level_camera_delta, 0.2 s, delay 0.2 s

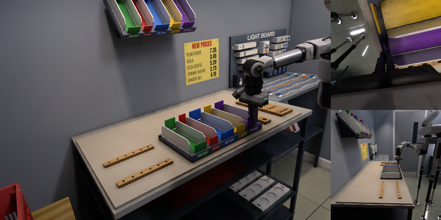R 347 405 873, 7 100 6, -55 -1 84, 4. Base. Camera 484, -3 36 93, 100 9 0

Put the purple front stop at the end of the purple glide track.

R498507499500500500496
